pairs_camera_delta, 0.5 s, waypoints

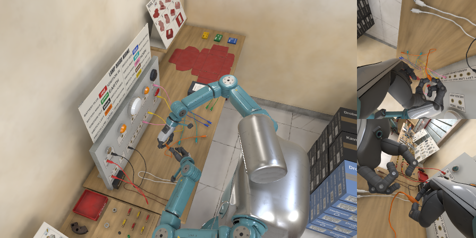R -67 140 1355, 0 65 76, -76 50 -43, 1, tips 18 35 106, 19 57 107, 6 45 63. L -27 142 1296, -66 -58 48, -53 -10 -84, 12, tips 18 -28 106, 18 -66 107, 7 -44 74. Base. Camera 1329, 0 -64 -77

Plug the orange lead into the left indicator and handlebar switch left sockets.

R: position x=+0 y=+0 z=+0 grip=-1 thumb thumb_x=-1 thumb_y=+6 thumb_z=-2 index index_x=+1 index_y=-7 index_z=-3 middle middle_x=+0 middle_y=+0 middle_z=+0 | L: position x=-3 y=+1 z=+5 rotation rx=+0.5 ry=-0.4 rz=+0.3 grip=+1 thumb thumb_x=+0 thumb_y=+0 thumb_z=+0 index index_x=+0 index_y=+0 index_z=+0 middle middle_x=+0 middle_y=+0 middle_z=+0 | base forward=+0 left=+0 turn_left=+0.0
